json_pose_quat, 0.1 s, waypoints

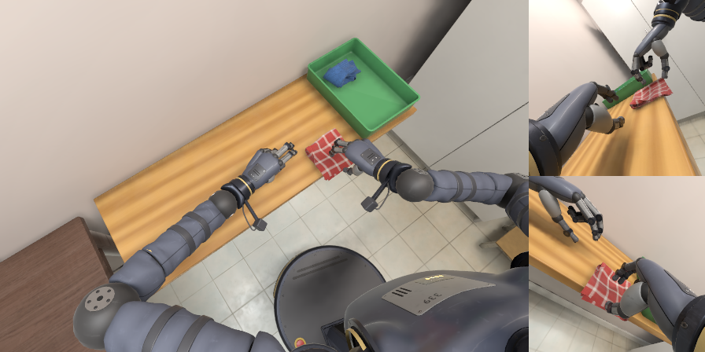R 448 -60 47, 32 10 -94, 90 29 33, 45, tips 15 17 125, 23 76 125, 6 77 126, -10 41 65, -21 39 60. L 494 96 47, 32 -63 -71, -32 64 -70, 41, tips 14 -36 125, 21 -90 125, 4 -93 125, -10 -40 66, -21 -39 59. Base. Camera 228 238 751, 33 -10 -94, -32 -95 -1
{"right": {"position": [0.448, -0.060, 0.047], "rotation": [0.099, 0.578, 0.798, 0.137], "gripper": 0.045, "thumb": [0.015, 0.017, 0.125], "index": [0.023, 0.076, 0.125], "middle": [0.006, 0.077, 0.126], "ring": [-0.010, 0.041, 0.065], "little": [-0.021, 0.039, 0.060]}, "left": {"position": [0.494, 0.096, 0.047], "rotation": [0.089, -0.212, 0.900, -0.370], "gripper": 0.041, "thumb": [0.014, -0.036, 0.125], "index": [0.021, -0.090, 0.125], "middle": [0.004, -0.093, 0.125], "ring": [-0.010, -0.040, 0.066], "little": [-0.021, -0.039, 0.059]}, "base": [0.000, 0.000, 0.000]}

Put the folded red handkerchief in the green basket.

{"right": {"position": [0.422, -0.062, 0.048], "rotation": [0.161, 0.557, 0.783, 0.227], "gripper": 0.044}, "left": {"gripper": 0.042, "index": [0.021, -0.090, 0.126], "middle": [0.004, -0.094, 0.125], "ring": [-0.010, -0.040, 0.065]}, "base": [0.000, 0.000, -0.001]}
